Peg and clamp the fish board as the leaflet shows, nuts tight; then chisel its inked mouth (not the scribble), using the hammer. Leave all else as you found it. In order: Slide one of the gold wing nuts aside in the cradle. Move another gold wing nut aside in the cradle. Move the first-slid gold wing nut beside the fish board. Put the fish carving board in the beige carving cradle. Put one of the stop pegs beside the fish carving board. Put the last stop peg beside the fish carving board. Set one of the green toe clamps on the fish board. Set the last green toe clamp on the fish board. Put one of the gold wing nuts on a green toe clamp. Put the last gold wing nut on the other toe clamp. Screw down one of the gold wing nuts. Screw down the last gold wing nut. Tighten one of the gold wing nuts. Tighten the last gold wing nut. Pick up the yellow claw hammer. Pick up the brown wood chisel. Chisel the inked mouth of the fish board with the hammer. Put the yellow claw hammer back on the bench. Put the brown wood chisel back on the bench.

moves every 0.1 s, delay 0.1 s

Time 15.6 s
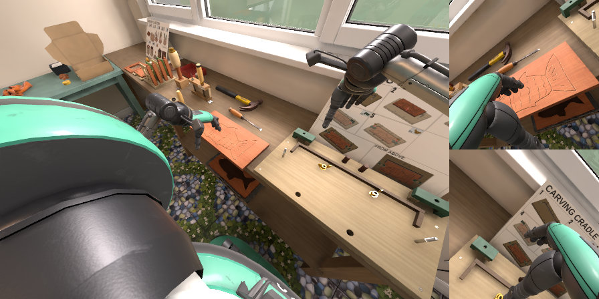C551 R574581340500600500563500578096t515488623i521606624m504606625r487607622l472604602e593547243 L476604344500600499437499422096t515512623i521394624m504394625r487393622l472396602e409589268 E540545

hold
B500503499
B499510496
B497520493
B495530490
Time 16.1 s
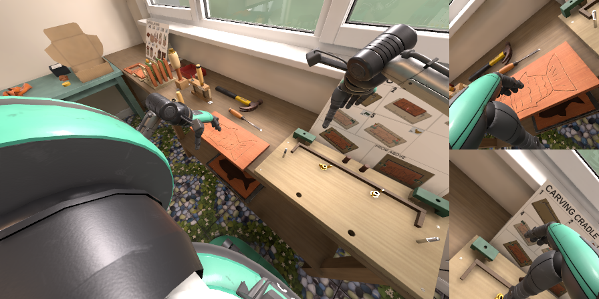C551 R574581340500600500563500578096t515488623i521606624m504606625r487607622l472604602e592547243 L475604344500600499437499422096t515512623i521394624m504394625r487393622l472396602e408589269 E540545

B495538487
B494544484
B494547483
B494549483
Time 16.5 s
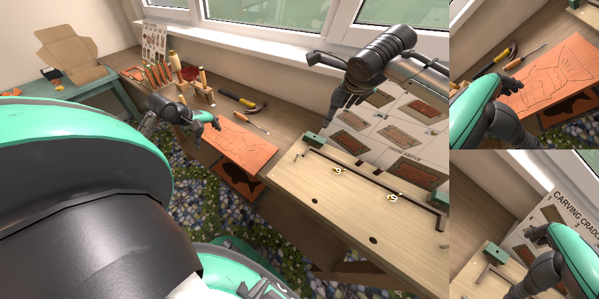C551 R574581340500600500563500578096t515488623i521606624m504606625r487607622l472604602e595547242 L476604344500600499437499422096t515512623i521394624m504394625r487393622l472396602e411589266 E540545

B494549483
L500500500 B494546483
B494541485
B495534488
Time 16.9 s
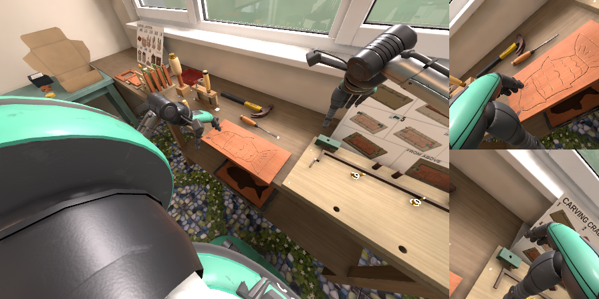C551 R575581340500600500563500578096t515488623i521606624m504606625r487607622l472604602e595547242 L476604344500600499437499422096t515512623i521394624m504394625r487393622l472396602e411589266 E540545

B496525491
B498514495
hold
hold
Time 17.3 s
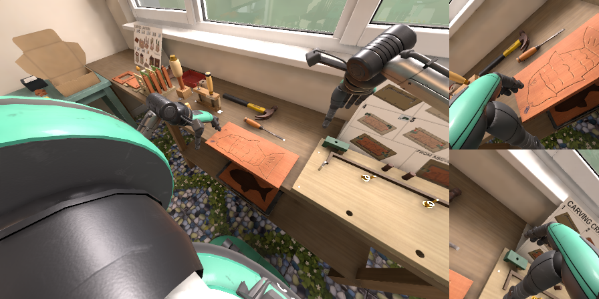C551 R575581340500600499563500578096t515488623i521606624m504606625r487607622l472604602e594547242 L476604344500600499437499422096t515512623i521394624m504394625r487393622l472396602e410589267 E540545

hold
hold
hold
E495500
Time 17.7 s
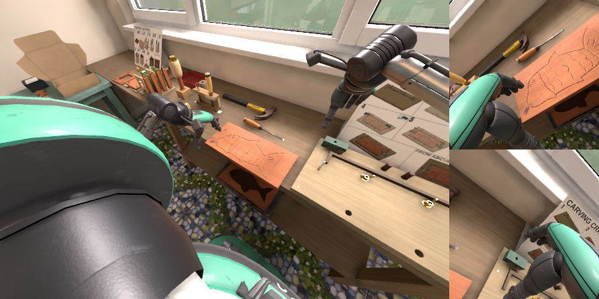C551 R574581340500600500563500578096t515488623i521606624m504606625r487607622l472604602e593547243 L476604344500600499437499422096t515512623i521394624m504394625r487393622l472396602e409589268 E540545

E474499
E443498
E408497
E383496
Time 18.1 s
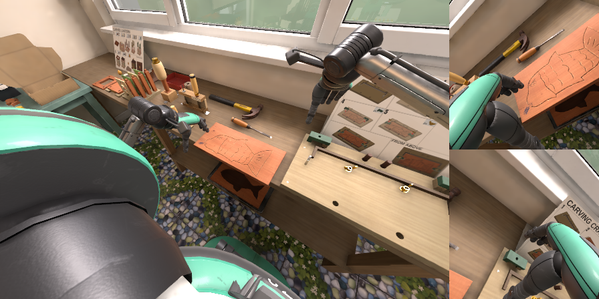C552 R559581348500600500552500586096t515488623i521606624m504606625r487607622l472604602e590547255 L461604339500600499448499415096t515512623i521394624m504394625r487393622l472396602e405589256 E532545

E372496
E380496
E404497
E440498
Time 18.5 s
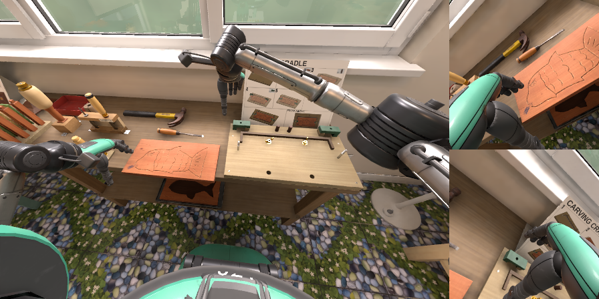C552 R493581361500600500503500600096t515488623i521606624m504606625r487607622l472604602e566547294 L411604305500600499496499400096t515512623i521394624m504394625r487393622l472396602e403589205 E503544

hold
hold
hold
hold
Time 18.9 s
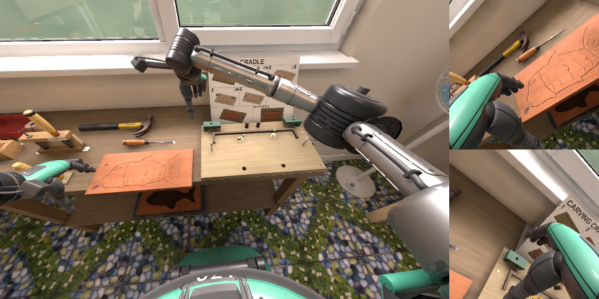C552 R473581358500600500489500599096t515488623i521606624m504606625r487607622l472604602e555547303 L400604291500600499511499401096t515512623i521394624m504394625r487393622l472396602e408589190 E494544

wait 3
Rr500499500
Ri501500500m501500500r500480501l501492504
Ri502500500m502500500r501448487l503463506
Ri502500500r502438457l507439486
Rr502459447l506448460
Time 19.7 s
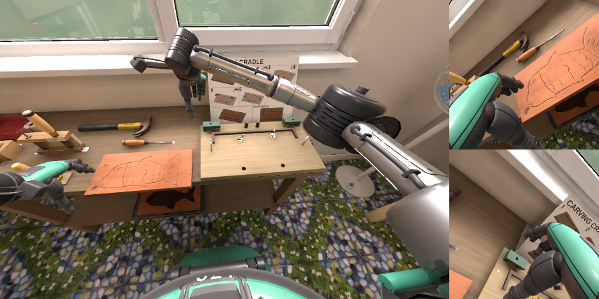C552 R473581358500600500488500599096t515488623i523605624m505606625r488566616l474578609e555547303 L400604291500600499511499401096t515512623i521394624m504394625r487393622l472396602e408589190 E494544

Rl504474456
Rr501499488
Rr501500498
Rr500500498l501500498
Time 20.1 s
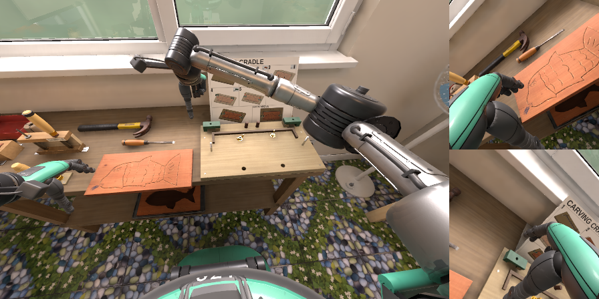C552 R473581358500600500488500599096t515488623i523606624m506606625r490540570l479538564e555547303 L400604291500600499511499401096t515512623i521394624m504394625r487393622l472396602e408589190 E494544

Rr500501497l501500498 Lr500502500
Rr500500498 Li501500500m501500500r500520501l501508504
Rr500500498l500500498 Li502500500m502500500r501551487l503537506
Li502500500r502562457l507561486
Rl500501499 Lr502541448l506552460
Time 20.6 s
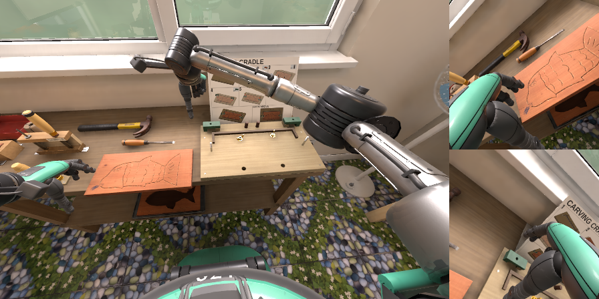C552 R473581358500600500488500599096t515488623i523606624m506606625r490540566l479538561e555547303 L400604291500600499511499401096t515512623i523395624m505394625r488433616l474422609e408589190 E494544

Lr502514463l504526456
Rl500501499 Lr501501487
hold
R502500500500499500500t500503501i500494501m500497500 Lt500498501i500506501m500503500r500499496l500499495
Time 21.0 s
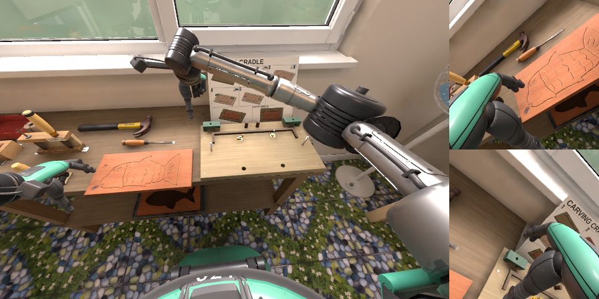C552 R473581358500600500488500599096t515488623i523606624m506606625r490540566l479539560e555547303 L400604291500600499511499401096t515512623i523394624m506394625r490460570l479462565e408589190 E494544

R511503501500495500500t500508501i500489501m500492500 Lt500492501i500511501m500508500
R521506502500491500500t500512501i501486501m500488500 Lt500489501i501514501m500512500
R531509504500486500500t500512500i501488500m500488500 Lt500488501i501512500m500512500
R535511504500483500500t500511500i500489500m500488500 Lt500488500i500511500m500512500
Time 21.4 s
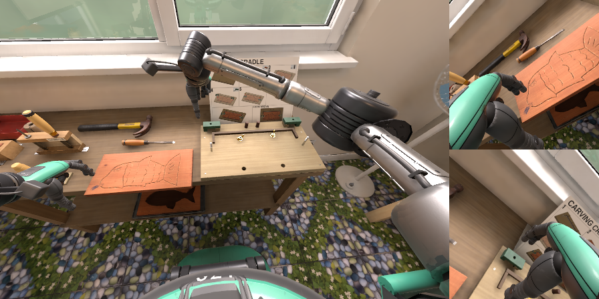C552 R477582359500600500482500598085t515496624i523594626m506598625r490540566l479539560e560548303 L400604291501600499511499401086t515505624i523406626m506402625r490459566l478461560e408589190 E494544

R538512504500483500500t500512500i500489500m500488500 Lt500488500i500511500m500512500
R537512504500483500500t500514500i500488500m500488500 Lt500488500i500512500m501512500
R537511504500482500500t500512500i500488500m500488500e538502487 Lt500488500i500512500m501512500
R537512504499482500500t500510500i500489500m500488500 Lt500489500i500511500m500512500
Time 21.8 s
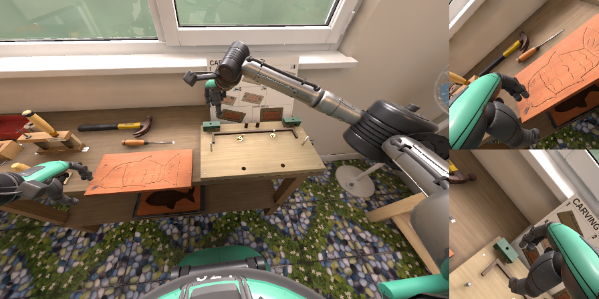C552 R494587361501600500455500589051t515513624i524577626m506581625r490540566l479539560e577552299 L400604291501600499511499401052t515488625i524423626m506419625r490459566l478461560e408589190 E494544

R538512504499482500500t500509500i500494500m500489500 Lt500491500i500506500m500511500
R538512504499482500500t500507500i500496500m500495500 Lt500492500i500504500m500505500
R538511504500482501500t500503500m500497500 Lt500497500m500503500
R538512504500482501500t500499500 Lt500501500
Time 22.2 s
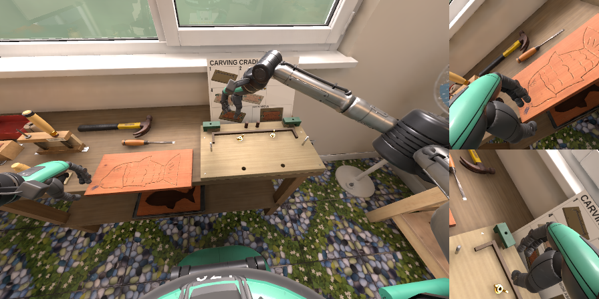C552 R510592362501600500433500574031t515524624i524569626m506570625r490540566l479539560e590552293 L400604291501600499511499401031t515477625i524431626m507431625r490459566l478461560e408589190 E494544

R537511504500482500500t500504499i500497499m500496499r500500499l500500499 Lt500496499i500503499m500504499r500500499l501500499
R537512504500482500500t500502500i500500499m501499500r500500501l500499500 Lt500498500i500500499m500501500r500501500l501500500
R537512504500482500500i500501500r500500501l500500501 Li500499500
R538512504500482500500l500500501 Lr500500501
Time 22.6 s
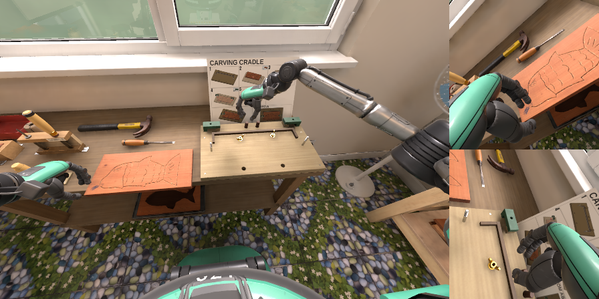C552 R525598364500600500416500554026t515526624i524567625m506567625r490540566l479539559e598554288 L400604291501600499511499401027t515475624i524433625m506433625r490460566l479461559e408589190 E494544

R537511504500482500500m500501500 Lm500499500
R538512504500482499500
R537512504500482499500e498499502
R537512504500482500500e496498504
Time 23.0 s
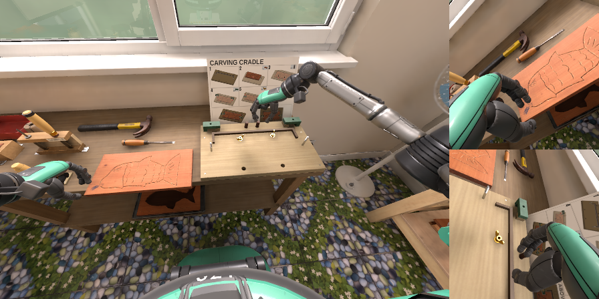C552 R541603366500600500405500531028t515525624i524568625m507568625r490540566l478539560e600555286 L400604291500600499511499401028t515475625i524432625m506432625r490460566l479461560e408589190 E494544

R537511504500483500500
R534511504500484499500
R525512503500487499500
R515513501500492500500
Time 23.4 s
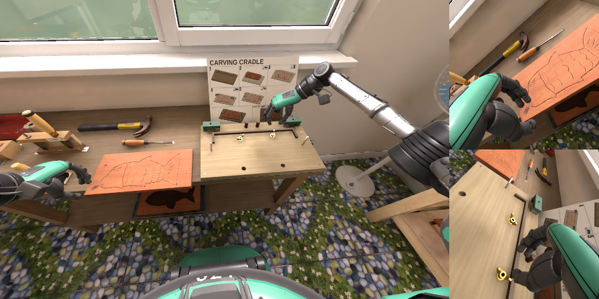C552 R556607368500600500400500507028t515525624i524568625m507568625r490540566l478539560e597555288 L400604291500600499511499401028t515475625i524432625m506432625r490460566l479461560e408589190 E494544

R507509500
R502504500500499499500
hold
hold
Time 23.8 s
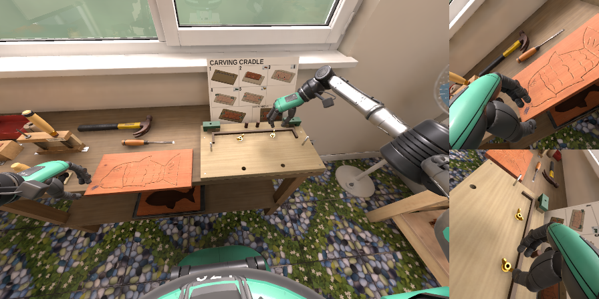C552 R559611368500600500400500502028t515525624i524568625m507568625r490540566l478539560e595556290 L400604291500600499511499401028t515475625i524432625m506432625r490460566l479461560e408589190 E494544

hold
L501500501500500499500
L505500503500500498500
L509501507501500496500
L514501511502499494500
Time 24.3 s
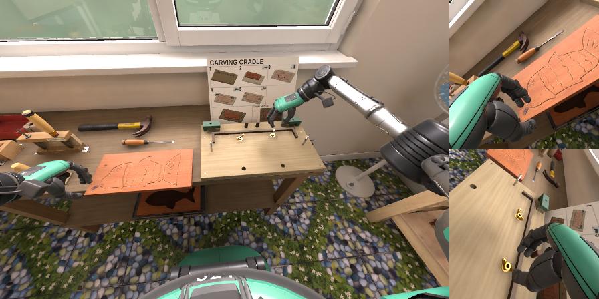C552 R559611368500600500400500502028t515525624i524568625m507568625r490540566l478539560e595555290 L401604291501600499511499401028t515475625i524432625m506432625r490460566l479461560e408589191 E494544

L519500515502499491500e505510515
L525499518502500489500e506512520
L531498522502500487500e506512523
L536496525502500486500e507512527
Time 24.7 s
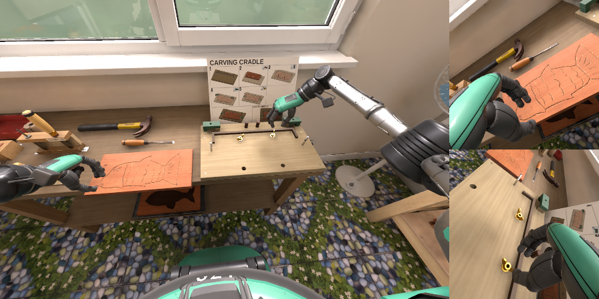C552 R559611368500600500400500502028t515525624i524568625m507568625r490540566l478539560e595555290 L410604297514599502512500401028t515475625i524432625m506432625r490460566l479461560e409593197 E494544

L542493528502501485500e508512531
L549489529501503484500e508511535
L554484530501504483500
L559480530500505483500
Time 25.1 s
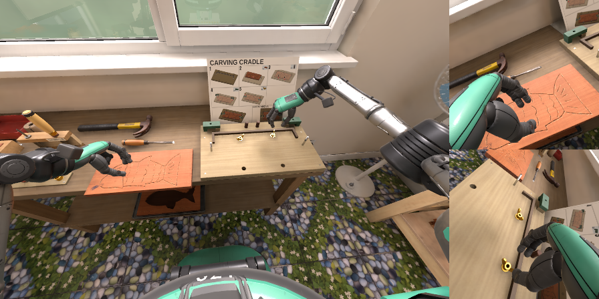C552 R559611368500600500400500502028t515525624i524568625m507568625r490540566l478539560e595555290 L428601309535594503510500401028t515475625i524432625m506432625r490460566l479461560e412598210 E494544

L564476528499506484500
L568471525498507485500e511501549
L572468521498508487500e510496550
L574465516497509489500e511491552
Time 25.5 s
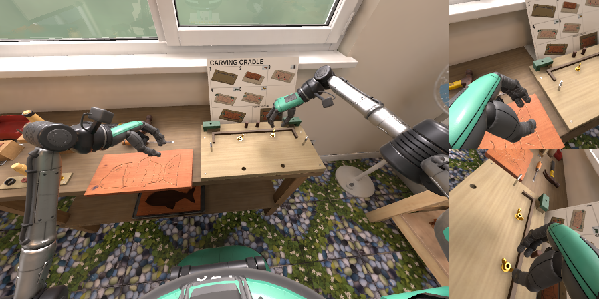C552 R559611368500600500400500502028t515525624i524568625m507568625r490540566l478539560e595556290 L451593320553585499502497400028t515475625i524432625m506432625r490460566l479461560e416600229 E494544

L574464509496510492500e513486553
L573465503496510495500e513482552
L572468497496510498500e513477551
L568471491495509501500e514472549
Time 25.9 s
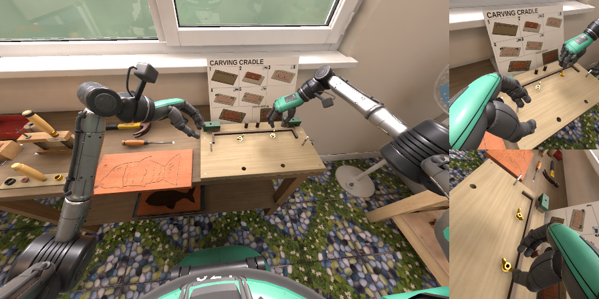C552 R559611368500600500400500502028t515525624i524568625m507568625r490540566l478539560e595555290 L486577325563576485486491401028t515475625i524432625m506432625r490460566l479461560e421594252 E494544

L563475487495508505500e514467546
L557482484496506508500e514463543
L551488482498504511500e513460538
L543495483499502513500e513458534
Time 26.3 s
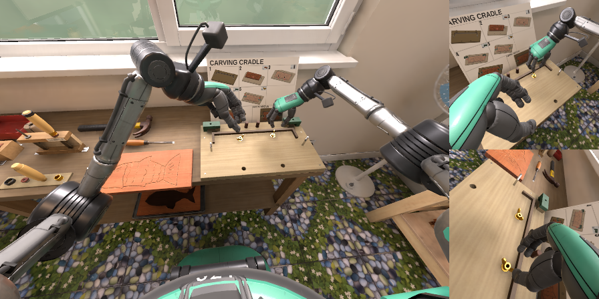C552 R559611368500600500400500502028t515525624i524568625m507568625r490540566l478539560e595555290 L510568321557578473476484404028t515475625i524432625m506432625r490460566l479461560e427580272 E494544

L535499486500499514500e513456530
L527505489501497515500e512457525
L519507492503495515500e512457521
L512509497504494515500e511457517
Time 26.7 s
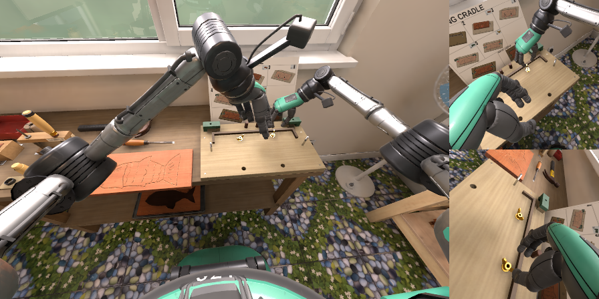C552 R559611368500600500400500502028t515525624i524568625m507568625r490540566l478539560e594556290 L528567314538588472480478404028t515475625i524432625m506432625r490460566l479461560e433562285 E494544

L506510501505492515500e511459513
L501509505506491514500e511461509
L497507508507491513500e510464506
L494506510507491512500e509467504
